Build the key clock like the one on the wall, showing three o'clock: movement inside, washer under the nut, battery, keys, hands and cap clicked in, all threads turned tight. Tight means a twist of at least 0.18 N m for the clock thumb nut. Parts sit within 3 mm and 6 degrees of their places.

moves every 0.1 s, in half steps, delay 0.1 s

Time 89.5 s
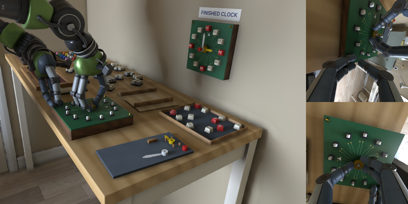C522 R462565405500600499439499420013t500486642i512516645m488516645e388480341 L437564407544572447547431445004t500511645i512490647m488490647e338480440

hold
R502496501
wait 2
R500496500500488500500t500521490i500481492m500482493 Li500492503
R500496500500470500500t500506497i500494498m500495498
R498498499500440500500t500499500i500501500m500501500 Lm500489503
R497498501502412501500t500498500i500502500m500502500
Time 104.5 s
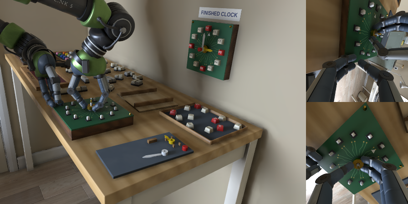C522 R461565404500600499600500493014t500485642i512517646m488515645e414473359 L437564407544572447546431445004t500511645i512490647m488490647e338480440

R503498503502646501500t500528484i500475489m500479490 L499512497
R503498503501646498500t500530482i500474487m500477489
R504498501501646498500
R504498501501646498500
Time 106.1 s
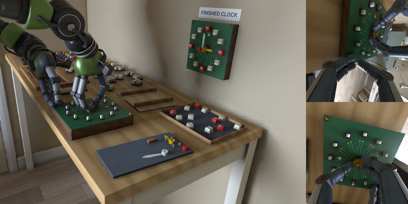C522 R462565405500600500440499420014t500485642i512518646m488515645e388480341 L437564407544572447546431445004t500511645i512490646m488490647e338480440

R501500498500434500500t500498500i500501500m500502500
R499500497502408501500
R498500499502384501500
R497500501502368501500 Lm500491503
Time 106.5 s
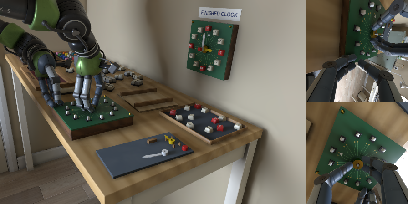C522 R462565405500600499475499403020t500482643i512519646m488518646e390480342 L437564407544572447546431445004t500511645i512490647m488490647e339480440

R497500501502358501500
R496500499501354503500m500498499
R497500497501354503500t500502500
R497500497499354502500
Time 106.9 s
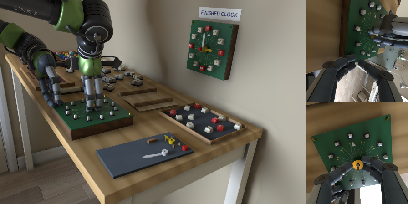C522 R461565405501600500554499416020t500482642i512519646m488518646e400478347 L437564407544572447546431445004t500511645i512490647m488490647e338480440

R499500497499354502500
R499500497497352501500t500502499
R499500497497352501500i500501500
R499500496497352501500
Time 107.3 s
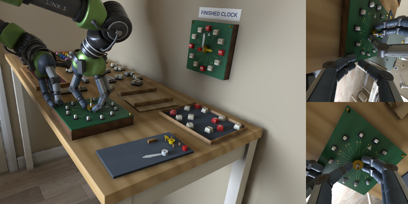C522 R461565404501600501599499487020t500482643i512519646m488518646e412474356 L437564407544572447547431445004t500511645i512490647m488490647e338480440

R499498496497354501500m500498499
R501498496497354501500
R501498496498354499500
R503500497498352499500m500498500
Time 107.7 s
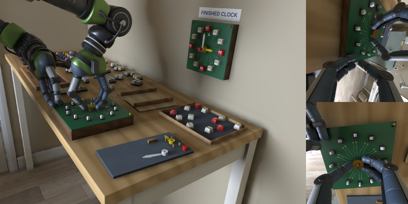C522 R461565404500600501581499558019t500482642i512520646m488517645e416470364 L437564407544572447547431445003t500511645i512491647m488490647e338480440

R501500496498352499500
R503500499499352497500 Li500490502
R503500499499352497500
R503500499499352497500 Li500490503
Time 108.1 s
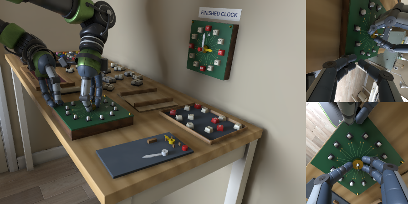C522 R462565404499600501497499600019t500482642i512520646m488517645e410473364 L437564407544572447547431445003t500511645i512491646m488490647e338480440

R503500499499352497500t500502499
R502500501501352498500
R502500501501352496500 Li500490503
R502500501503352497500
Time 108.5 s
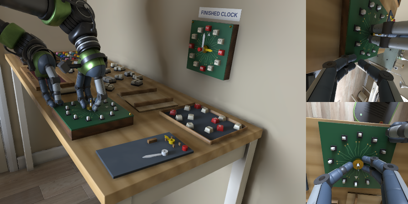C522 R462565404498600500422499563019t500482642i512520646m488517646e399477355 L437564407544572447546431445004t500511645i512490647m488490647e338480440

R500498500503360497500
R500498500503370497500t500502500
R501498503503386497500
R502500501503422497500
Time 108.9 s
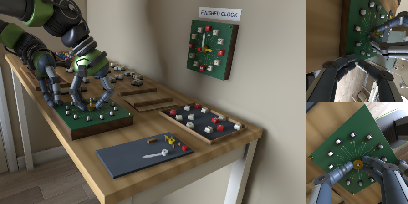C522 R462565404498600499401498487019t500482642i512520646m488517646e390480344 L437564407544572447546431445004t500511645i512490647m488490647e338480440

R502500501503460497500
hold
Li500489503
Rm500498499
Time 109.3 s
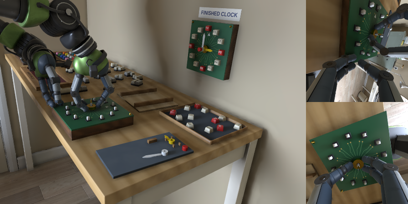C522 R462565405500600500408500462019t500483643i512520646m488517646e388480342 L437564407544572447546431445004t500511645i512490647m488490647e339480440

R501500498500502500500t500495503i500497501m500501501
R503498499500512500500t500494503m500502501
R503498497500530500500i500496500
R501500498500564500500i500495500
R499500496500596500500t500502499i500498499m500498499
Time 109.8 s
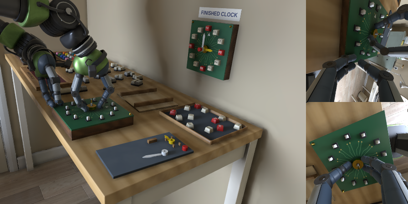C522 R462564404500600500405500468024t500478645i512518647m488519647e388480342 L437564407544572447546431445004t500511645i512490647m488490647e339480440

R501500498498622499500t500517493i500488495m500487495
R503500499498636499500t500530485i500478489m500477490
R503500499499644497500t500533481i500474487m500472487
R502498501499646497500t500529483i500476488m500471486
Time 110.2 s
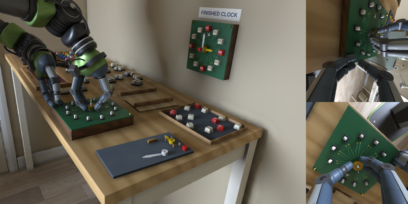C522 R462565404499600500405499531014t500484643i512512645m488517646e393479348 L437564407544572447546431445004t500511645i512490647m488490647e339480440

R503498503501646498500i500482491m500468485
R505498504500646500500t500527485i500488494m500467484
R505498504499648502500i500489495 Lm500491502
R506498502497648501500
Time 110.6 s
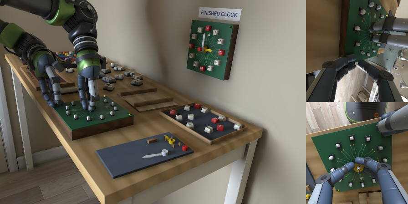C522 R461565403500600501461499592008t500486642i512504642m488519646e402476359 L437564407545572447546431445004t500511645i512490647m488490647e339480440

R506498502497648501500
R506498500497648501500
R507498498499648502500m500466483 L499514496
R507498498499648502500
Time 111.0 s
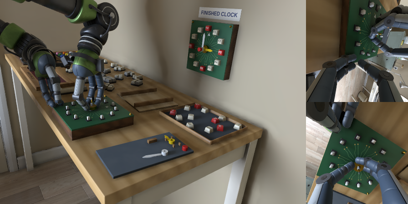C522 R460565404501600500545499589008t500486642i512505643m488519646e412471366 L437564407545572447546431445004t500511645i512490647m488490647e339480440

R506498496501648503500
R506498496501648503500 Lm500490503
R504498495501648503500
R501498496501648503500 L497512497
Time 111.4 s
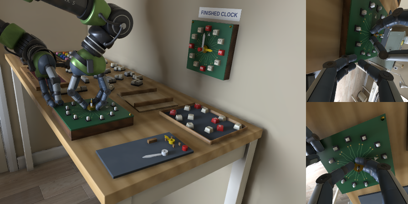C522 R461565405501600500597499524008t500486642i512504643m488518646e416471362 L437564407544572447546431445003t500511645i512491646m488491646e339480440

R501498498502648501500 Li500487504
R501498498504650501500i500490495m500466482 Lm500489503
R501498498504650499500
R498498499504648499500
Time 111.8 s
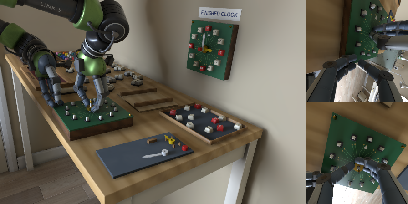C522 R462565405501600498581498441008t500486642i512504643m488519646e408476353 L437564407544572447547431445003t500511645i512491647m488491646e338480440

R496498499504648499500
R496498499504648499500
R496498499504638499500t500526485i500490495m500465481 L497512497m500490503
R495498503504622499500 L496510499m500490504
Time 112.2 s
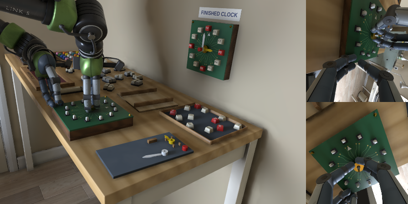C522 R463565404500600498507498400008t500487642i512504643m488519646e395479345 L437564407544572447547431445004t500511645i512491647m488490646e338480440

R495498503504608499500
R494498504505578497500 Li500487503
hold
hold
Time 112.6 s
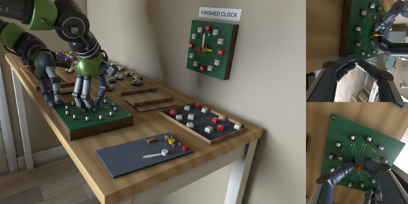C522 R463565404499600499445498417008t500486642i512504643m488519646e389480341 L437564407544572447547431445004t500511645i512490647m488490647e338480440

Li500488503
hold
Rt500523488i500492496m500469484
R492498504500490500500t500510496i500497499m500486495
R492498504500476500500t500499500i500501500m500500501
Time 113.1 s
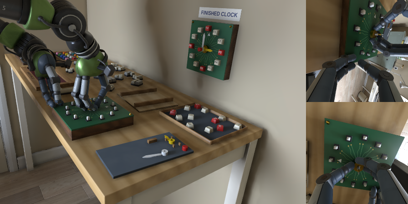C522 R463565404500600500440500420008t500486642i512504643m488518646e388480341 L437564407544572447546431445004t500511645i512490647m488490647e338480440

R492498506500446500500t500499500i500502500m500502500
R492498504502418501500t500498500i500503500m500503500 Lm500491502
R492500504502394501500m500503500 Li500489503
R492500504502374501500t500500499m500502500
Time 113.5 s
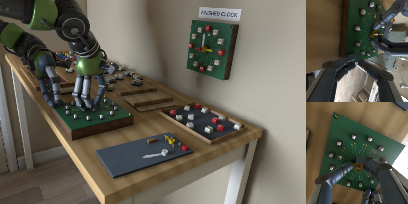C522 R463565404500600499462499408014t500482643i512508644m488520646e390480342 L437564407544572447546431445004t500511645i512490647m488490647e338480440

R491500503502362501500m500499500
R493498502504354501500i500498499
R493500502503352503500t500503499i500496498
R494500500501352503500i500494498
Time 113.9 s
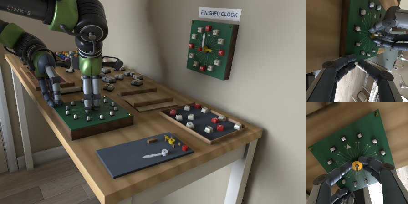C522 R462565404501600499536498407019t500480643i512512645m488521646e399479347 L437564407545572447546431445004t500511645i512490647m488490647e338480440

R494500498501352503500i500493497 L499512497
R495498496499354502500t500504498
R495498496499354504500i500492497 L496512499
R496500494497354501500i500492497
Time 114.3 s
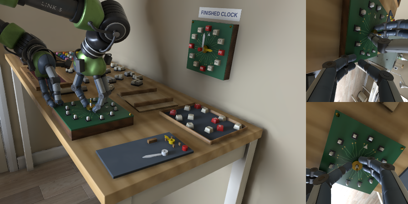C522 R462565405501600500595499469019t500481643i512512644m488520646e411474356 L437564407544572447546431445004t500511645i512490647m488490647e338480440

R498500493497354501500t500504499i500491497
R500500494497354501500t500504499i500490496
R500498494497354501500t500505499i500489496 L497512497m500491503
R502500494498354499500
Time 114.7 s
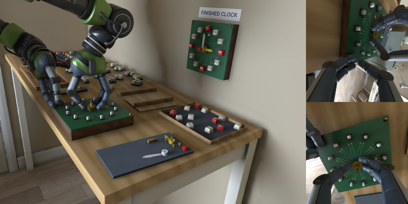C522 R461565404501600501585499552018t500481642i512512644m488520646e416470364 L437564407545572447546431445004t500511645i512490647m488490647e338480440

R504500493498354499500i500488495
R506500494499354497500
R508500496501354498500t500505498i500488495
R509500499501354498500
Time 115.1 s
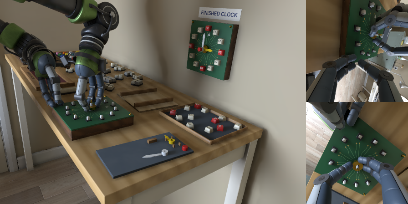C522 R461565404499600500527500596016t500482642i512511644m488520646e410472365 L437564407545572447546431445004t500511645i512490647m488490647e339480440

R510498501501354498500m500501500 L499514496
R509498503501352496500i500489495
R509498505503352497500 L499512497i500488504
R509498505503352497500
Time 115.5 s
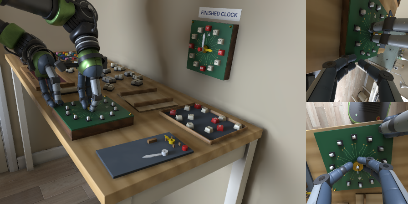C522 R461565403498600499436500577015t500483642i512509643m488520646e399477356 L437564407545572447546431445004t500511645i512490647m488490647e339480440

R506498506503356499500
R506498508503366499500i500490495
R503498509504376499500
R504498508505408497500t500505499
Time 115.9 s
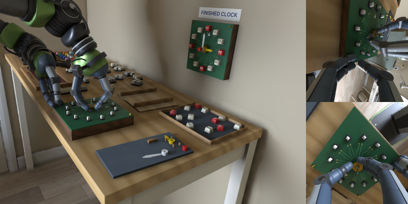C522 R462565403498600498400498502015t500482642i512507643m488520646e390480345 L437564407545572447546431445004t500511645i512490647m488490647e339480440

R504498508505446497500 L497512497
R502498507
Ri500491495 Li500489503m500491502
Ri500492495
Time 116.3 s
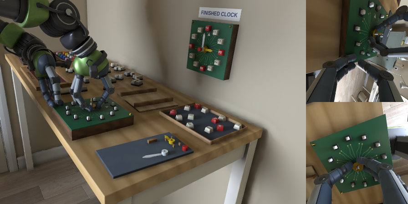C522 R463565403500600499407499462014t500483642i512507643m488520646e388480341 L437564407545572447546431445004t500511645i512490647m488490647e338480440

Rt500501501i500496499m500501501
R499498508503510499500t500494503i500501503m500497501
R498496512504524499500i500502504
R496498513504552501500t500494502i500500502m500495500
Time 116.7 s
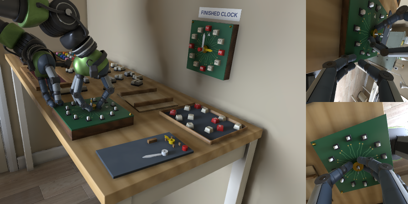C522 R463565404500600499407500463017t500480644i512509645m488520647e388480341 L437564407545572447546431445004t500511645i512490647m488490647e338480440

R498498512504584501500t500497501i500498501m500500499 Lm500492502
R499500508504612501500i500498500
R502500507502630501500t500510497i500492497m500492498 L496512499
R503500505502642501500t500525490i500481491m500481493
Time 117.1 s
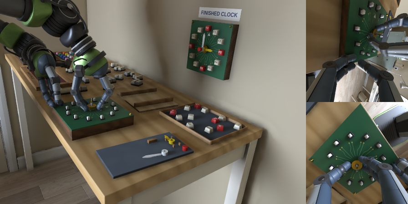C522 R462564404499600501401499511022t500477645i512512647m488519646e390480344 L437564407545572447546431445004t500511645i512490647m488490647e338480440

R505498504500646500500t500534480i500472484m500472487
R503498503500650500500t500533481i500472484 L499512497m500492503
R503496503498650499500i500471484m500475488
R501496503498650499500
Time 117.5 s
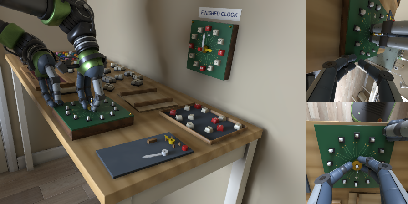C522 R462565404499600502442498581013t500482643i512510646m488514645e399477355 L437564407545572447546431445004t500511645i512490647m488490647e338480440

R501496503497648501500
R499496502499648502500
R499496502499650502500
R499496502499650502500
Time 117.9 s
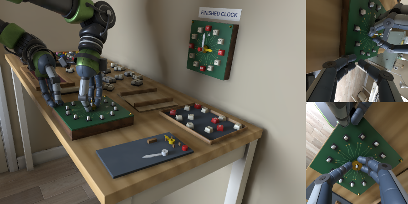C522 R461565405500600502525498597012t500482643i512510646m488514645e410473364 L437564407544572447546431445004t500511645i512490647m488490647e338480440

R497496501499648504500
R497496501499648504500t500531483 L497512497i500489502
R497496501501646504500t500528486i500474486m500477489
R497496503501646504500t500526488i500476488m500478490
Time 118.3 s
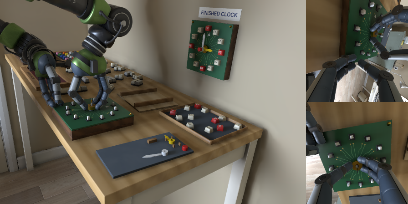C522 R462565405501600501590498543012t500482643i512510646m488514645e416470364 L437564407544572447546431445004t500511645i512490646m488490647e338480440

R495496503501646504500t500529485i500473486m500475488 L496510499i500489503
R495496503501646504500t500531483i500471484m500474487
R497498503501646503500m500473486
R496498505501646503500
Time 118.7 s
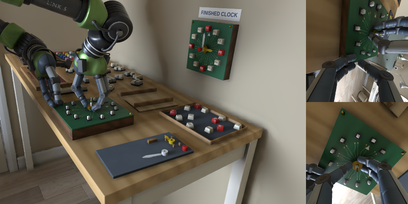C522 R462565405501600500591499459012t500482643i512510646m488514645e412474356 L437564407544572447547431445004t500511645i512490646m488490647e338480440

R496498505502648501500
R496498505504648501500 Li500489504
R497498503504648501500
R497498503504642501500 Lm500492502
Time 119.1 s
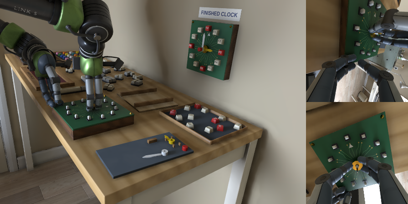C522 R462565405500600500527500404012t500483643i512510646m488514645e400478347 L437564407544572447546431445004t500511645i512490647m488490647e338480440

R497496503502628501500 L499512497
R497496503503614499500 Lm500493502
R498496506503592499500 L496510499i500490503
R498496506503558497500
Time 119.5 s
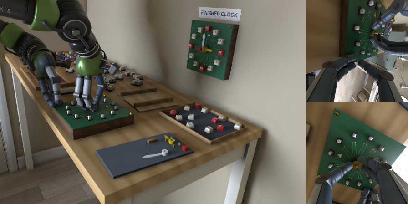C522 R462565405499600500454499411012t500482644i512510646m488514645e390480342 L437564407545572447546431445004t500511645i512490647m488490647e338480440

hold
R499496504501508498500 L497512497
hold
L496510499
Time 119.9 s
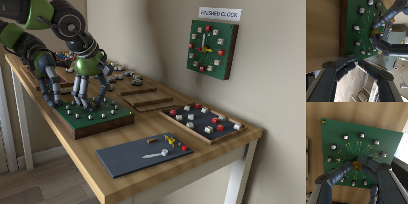C522 R462565405499600501439500421012t500482644i512510646m488514645e388480341 L437564407545572447546431445004t500511645i512490647m488490647e338480440

hold
hold
R498500499500500500500
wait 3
R497496501501484498500t500523489i500479490m500481491
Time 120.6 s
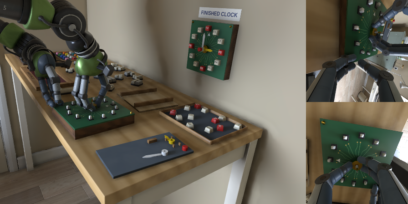C522 R462565405499600500438500421012t500482644i512509646m488514645e388480341 L437564407545572447546431445004t500511645i512490647m488490647e338480440

R497496501501468496500t500507498i500494498m500494498 L497510497
R497496501501438496500t500499500i500501500m500501500
R497498501501412498500t500498500i500502500m500502500
R497498501501388498500t500497500i500502500m500503500
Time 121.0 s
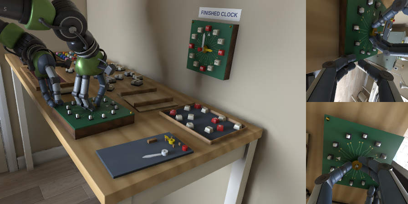C522 R462565405500600501451500413015t500480644i512511646m488514646e389480341 L437564407545572447546431445004t500511645i512490647m488490647e338480440

R497498501501370498500i500501499m500503500 Li500491503
R497498501503360499500t500499499
R497498501503356499500 L499512497
R498498499502354501500t500502500
